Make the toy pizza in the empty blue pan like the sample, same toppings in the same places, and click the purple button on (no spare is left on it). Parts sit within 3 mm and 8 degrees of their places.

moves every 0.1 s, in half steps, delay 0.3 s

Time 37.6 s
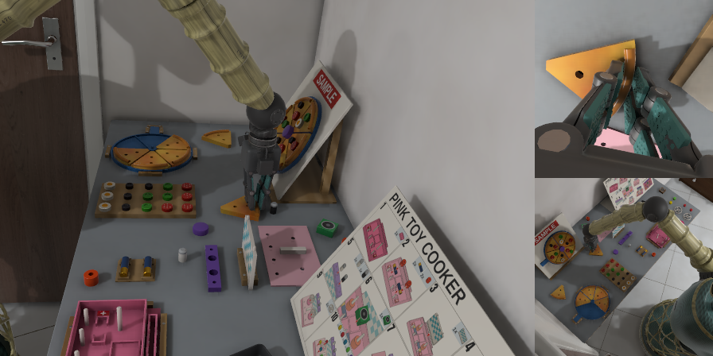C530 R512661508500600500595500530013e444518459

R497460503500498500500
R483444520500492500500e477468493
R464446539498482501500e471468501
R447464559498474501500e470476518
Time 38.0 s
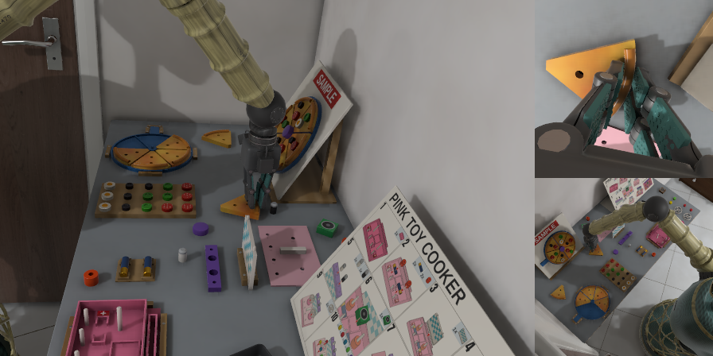C530 R512659508501600500595500530013e443517459

R434484571498470501500e473486527
R429494575500466500500
R429498575501464502500
R431498574501462502500
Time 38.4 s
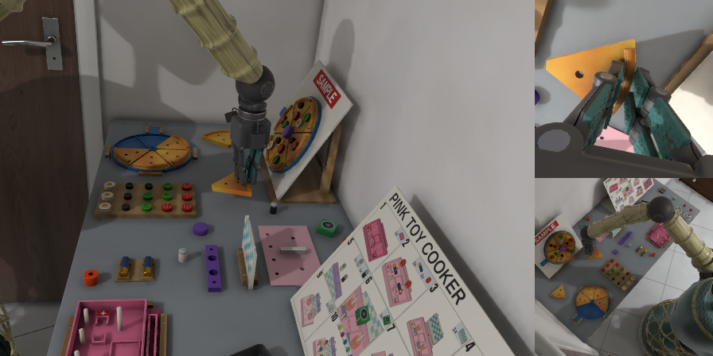C530 R503650518501600499590500544013e437510460

R429500575501460502500
R429500575501460502500e488504529
R431500574500458500500e490506528
R432500576500458500500e489508531
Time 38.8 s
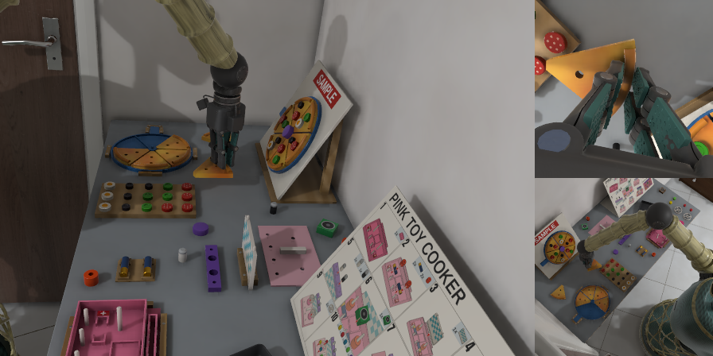C530 R487649535501600499574500568013e432509467

R430500577501458502500
R431500574501458502500
R431498574501460502500
R431498574500460500500e486516536
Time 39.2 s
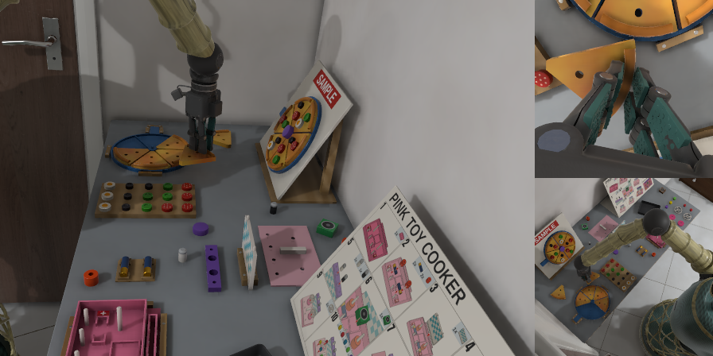C530 R472649552501600498548501588013e429510474

R429500575500462500500
R429502575501464502500
R431504574501464502500
R436510569501468502500e489526543
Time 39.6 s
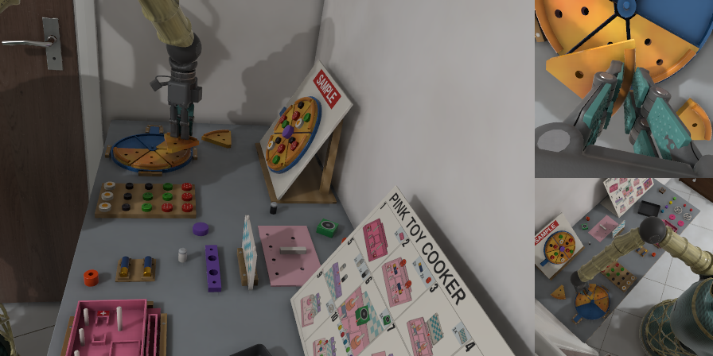C530 R457649568501600498519502598013e425513483

R442514562500474500500e490528541
R456518547500482500500
R470516531501488502500
R486508515503494501500
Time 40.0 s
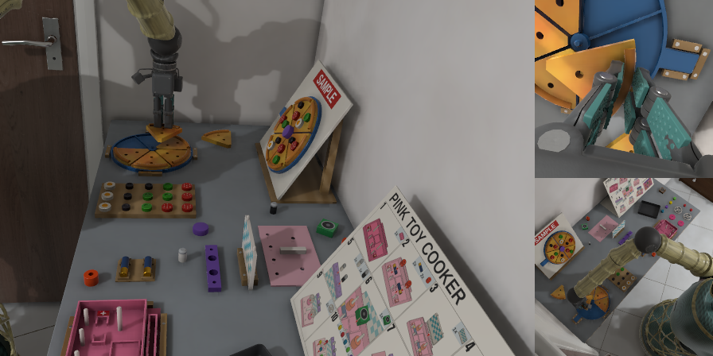C530 R442651584500600498494502600013e421517493

hold
R500500500500500500500
hold
R498502501500500500500
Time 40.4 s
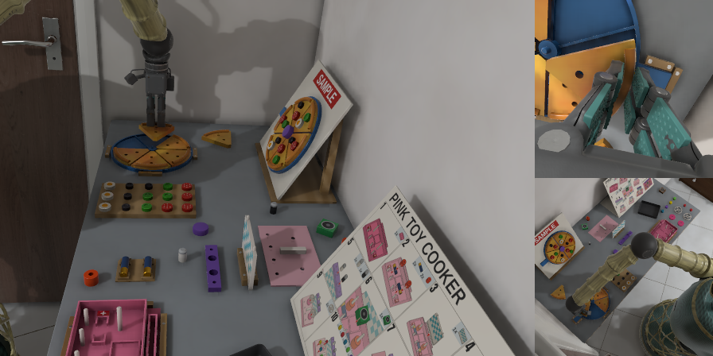C530 R437654590500600498486502599013e420522498

R491514499509498501500
R486526496515496502500
R490522495513498502500
R497512497504500501500
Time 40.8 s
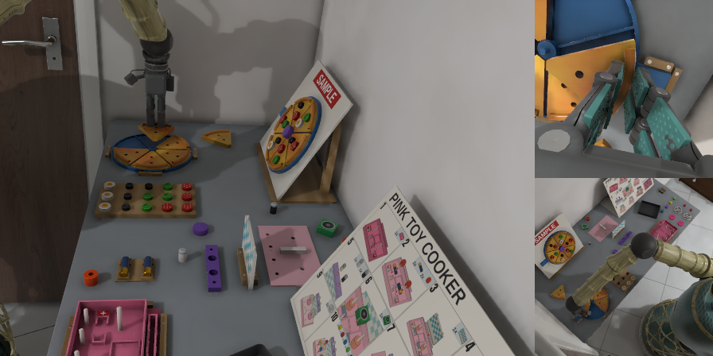C530 R436654590500600499485501599013e420522498

R501508496
R501506497497500499500
R500504500496500499500
R499506503494500500500
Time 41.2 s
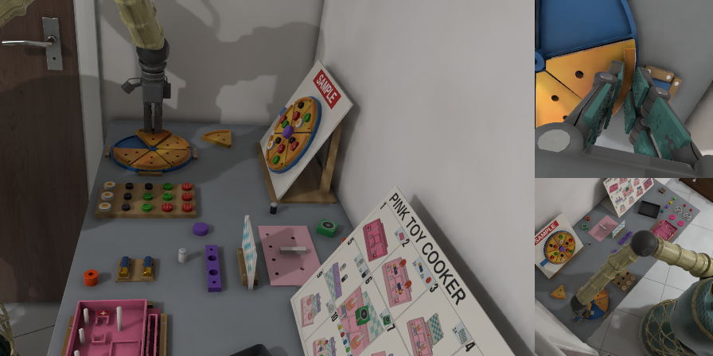C530 R435659589499600506484494599013e422522496

R498508501493500498500
R500508500493500498500
hold
hold
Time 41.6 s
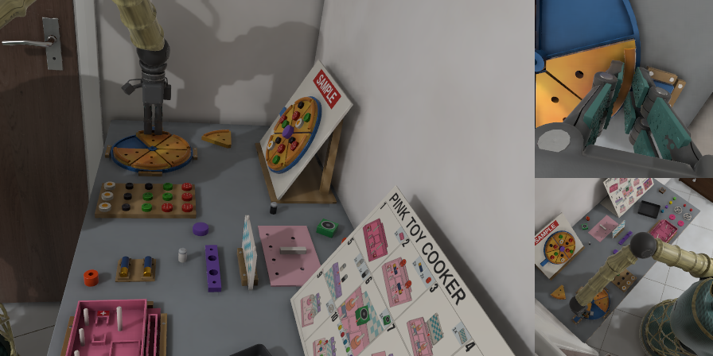C530 R435660589500600502484498599013e421523498

R500498500501500502510
R500496500500500500506
R500496500
R498498501500500500500
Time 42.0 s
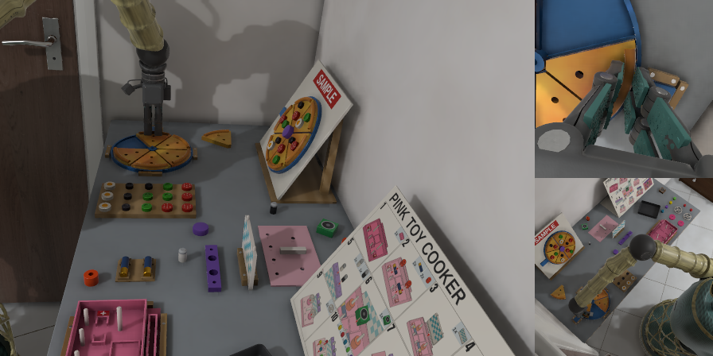C530 R435660589500600500484500599013e420524500

hold
hold
hold
R500498500
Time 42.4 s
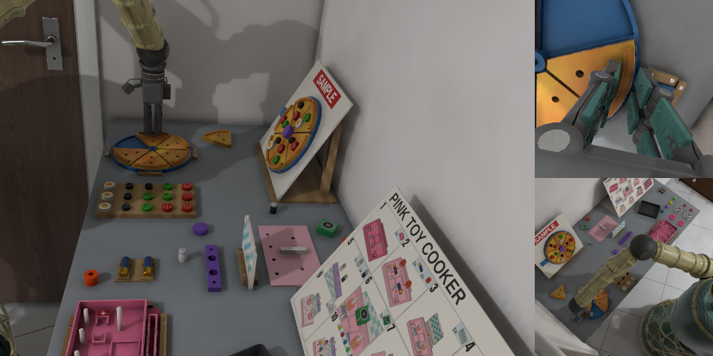C530 R435660589500600500484500599019e420524500

hold
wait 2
R503480501500498500504
R511460503500496500500
R539460511500488500500e525502480
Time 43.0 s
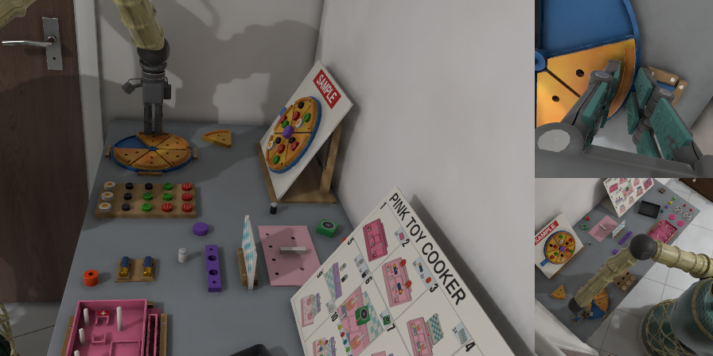C530 R435660589500600500484500599019e420524500

R570472522500480500500e545528484
R591488530500476500500e551546490
R596496531500474500500
R598500530500472500500
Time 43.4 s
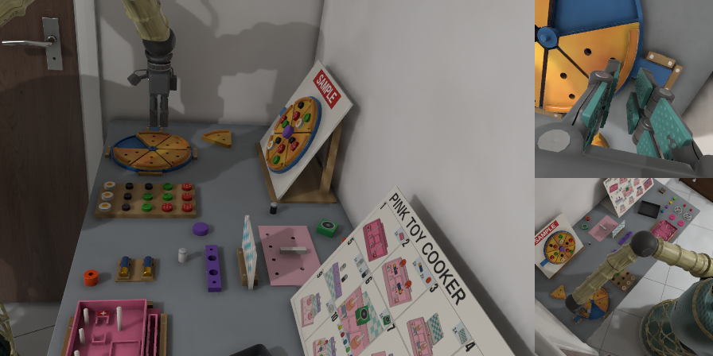C530 R441652591500600500477500597019e422522497

R598506530500470500500
R591514528502474499500
R579518525501478497500e531568511
R559520519501484497500
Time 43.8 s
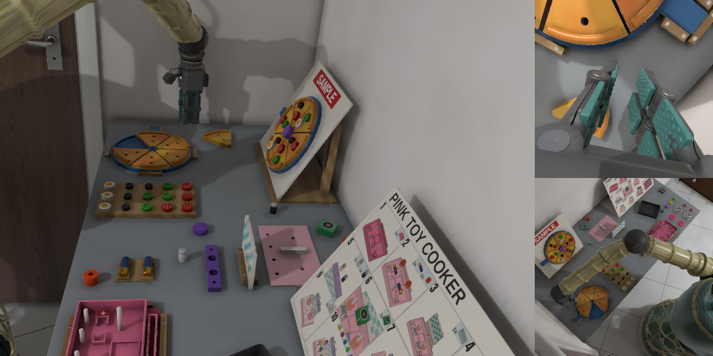C530 R462651598499600499458500591023e433534496

R540520513501490497500
R519512507
hold
hold
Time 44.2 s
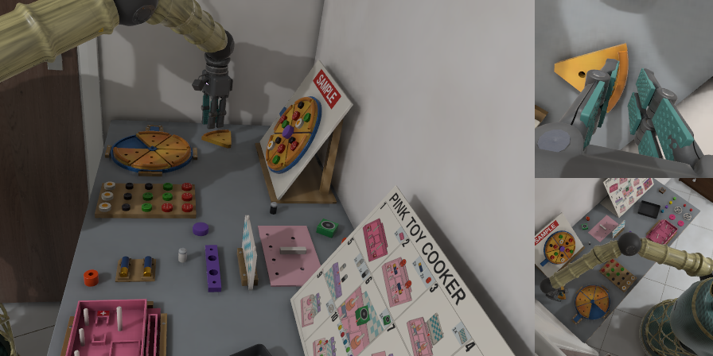C530 R478656602499600500445500583023e440549498

R500498500500500500500
R500500500
R498508501
R498522501
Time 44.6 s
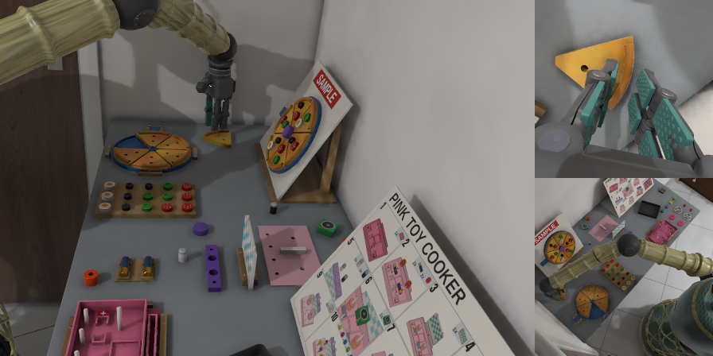C530 R479656603500600500444500583023e440552499

R498528501
R500520500502500499500
R500510500
hold
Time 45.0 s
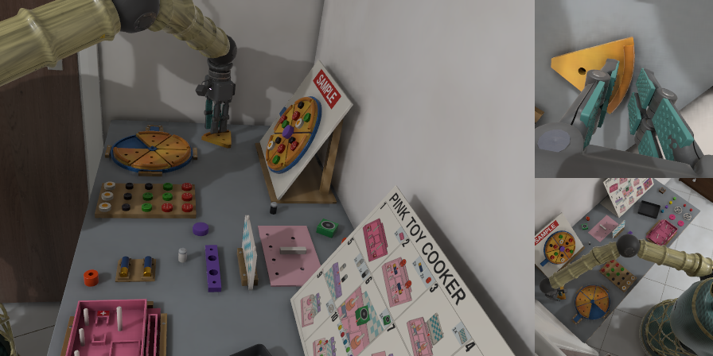C530 R479660603500600500444500583023e441553500

hold
R498502501500500500487
hold
hold
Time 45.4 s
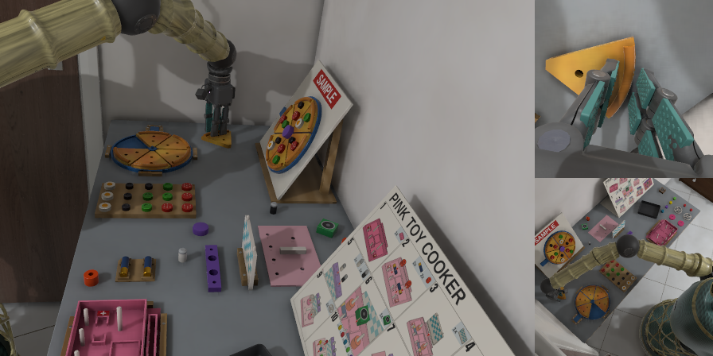C530 R480661603500600501444500583023e441554500

hold
hold
R500502500500500500496
R500502500500500500505
hold
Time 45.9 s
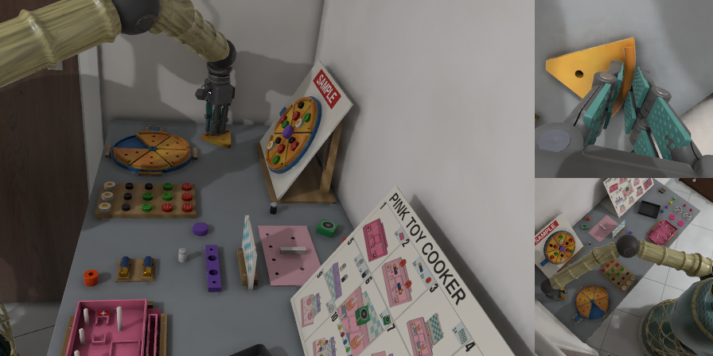C530 R479661603500600501444500583014e441554500

hold
R500478500
R495456497
R473444488499494498500
R447446477497486499500e491438471
R425464467498480501500
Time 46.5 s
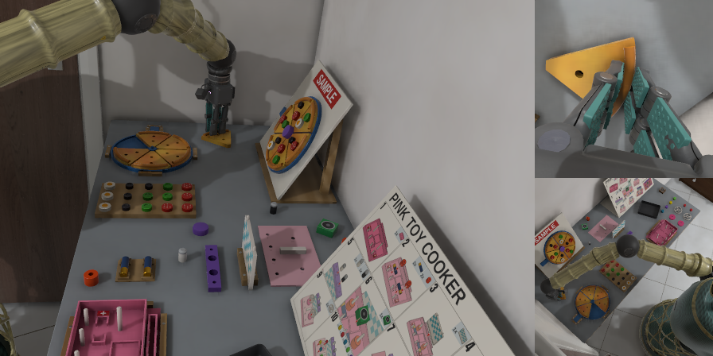C530 R479660603500600501444500583013e441553500

R411484459498476501500
R403496457498472501500
R401498458498472501500e487450473
R403498457498472501500
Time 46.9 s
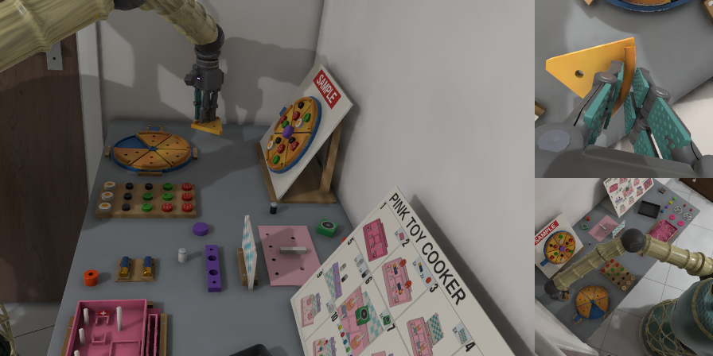C530 R469650598502600500437501577013e438540494

R404498455499470503500
R403500457499470503500
R403504459498474501500e481466487
R408510460498476501500e483474493
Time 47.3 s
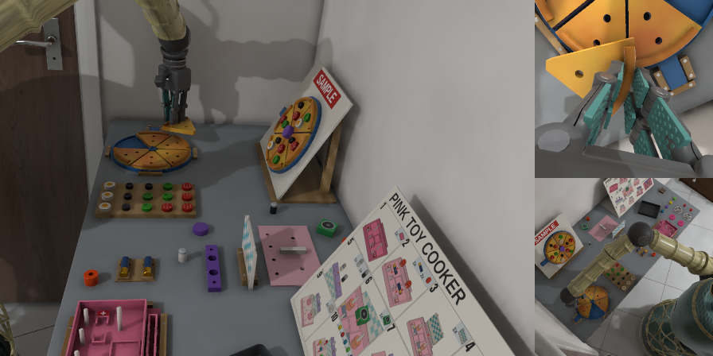C530 R447649589502600500422502562013e434527488

R417514463498480501500e482480497
R439516473498486501500e484488503
R459516482498490501500
R481510491
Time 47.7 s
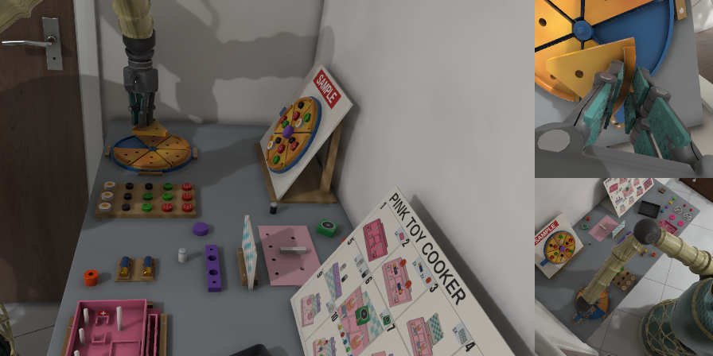C530 R426650580502600500410502545013e429519485

R495502497
hold
R500500500
R500504500501500502500
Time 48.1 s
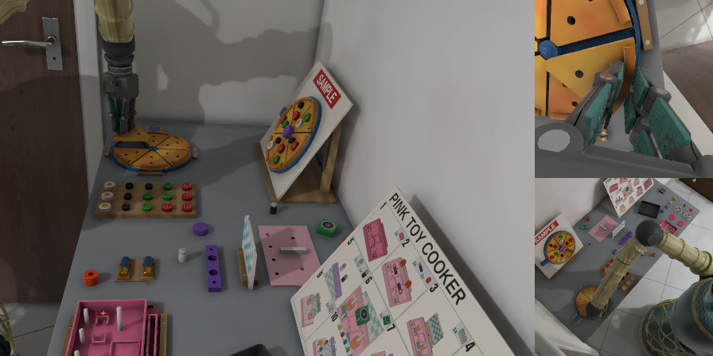C530 R416654576503600499407503537013e426517486

R499516496503500510500
R497526490507500515500
R499524492506500511500
R501514496
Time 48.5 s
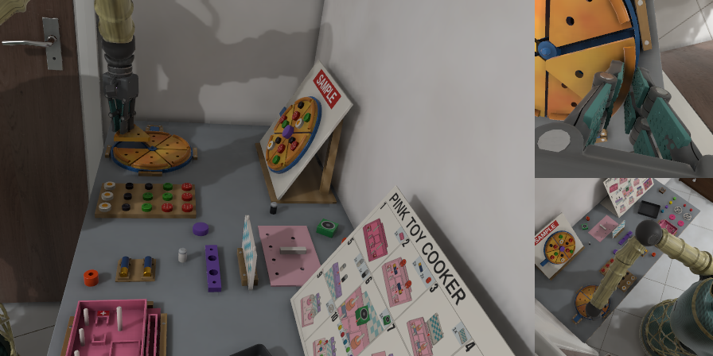C530 R416654576502600499407502537013e427517486

R500508500
R502506499499500496500
R502506499498500494500
R498506501498500494500
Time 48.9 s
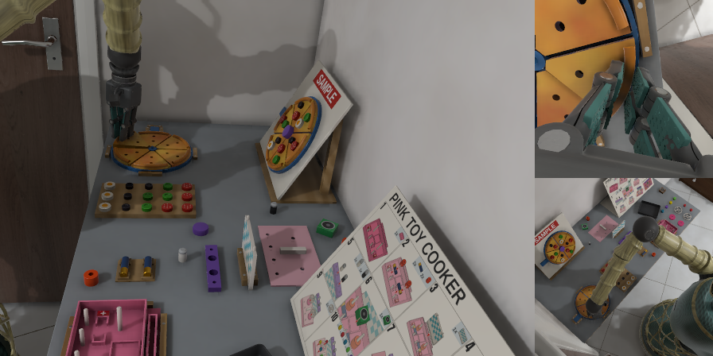C530 R416658574494600503407494537013e433522483

R496506501496500495500
R498506501496500495500
R498504501499500496500
hold
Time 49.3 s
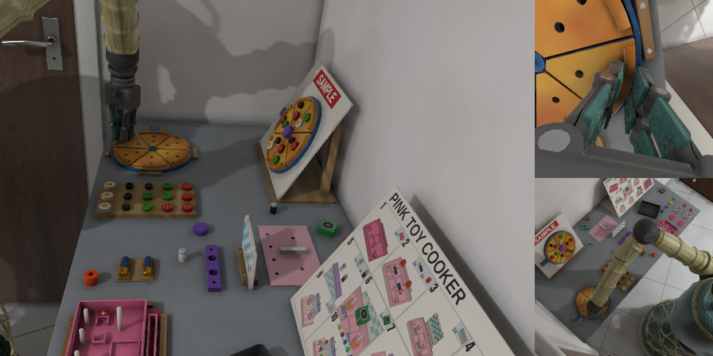C530 R417660574498600501407497537013e431521486

hold
hold
R500498500500500500510
R500496500500500500506
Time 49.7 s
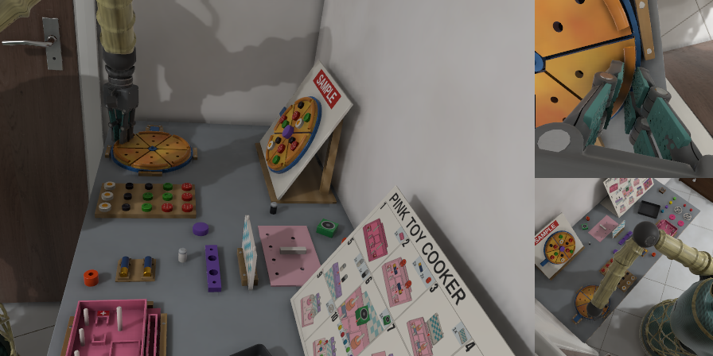C530 R416661574500600500407500537013e428520488

hold
R500496500
R500498500
hold
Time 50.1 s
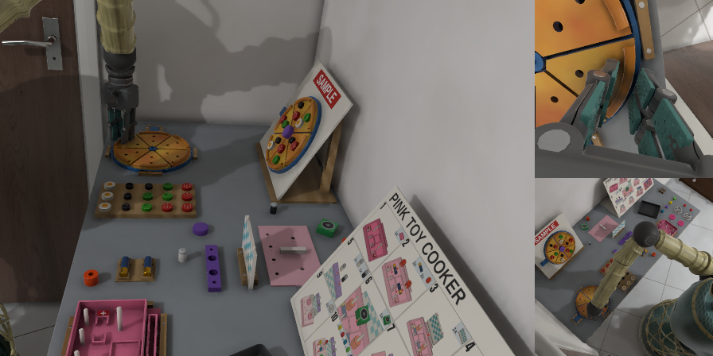C530 R416660574500600500407500537023e428520488

hold
hold
R503478495502498499500
R510460484504496501519e513478460
R526462456507492502500e530476434
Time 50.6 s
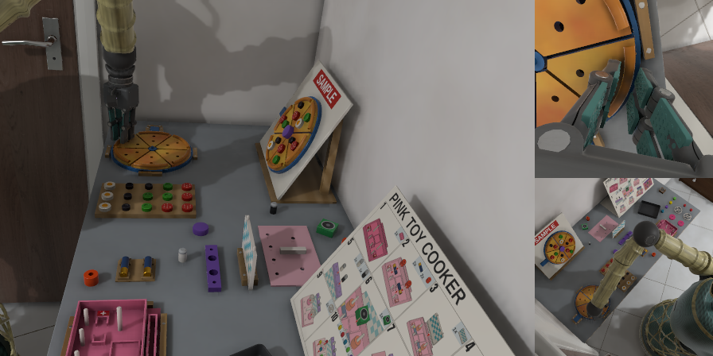C530 R416660574500600500407500537020e428520488

R540476429509488501500e540478414
R551488415509486501500e545482402
R553494410509484501500e547488397
R553500408510482499500e547494395
